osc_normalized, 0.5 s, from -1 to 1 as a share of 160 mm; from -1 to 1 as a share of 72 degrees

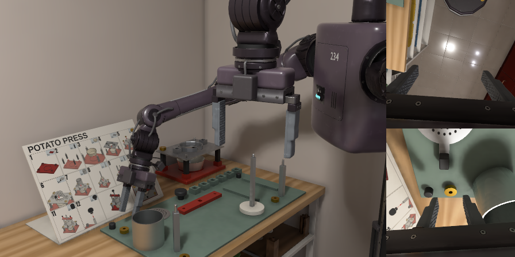R 619 -222 73, 26 31 -91, -76 65 1, 42. L 378 279 422, 0 0 -100, -78 62 0, 110. Base. Camera 530 888 615, -9 -96 -26, -100 10 -1

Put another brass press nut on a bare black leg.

[0.005, 0.005, -0.036, 0.003, -0.008, 0.026, 0.24, -0.002, -0.002, 0.001, 0.000, 0.000, 0.000, -1.00, 0.000, 0.000, 0.000]
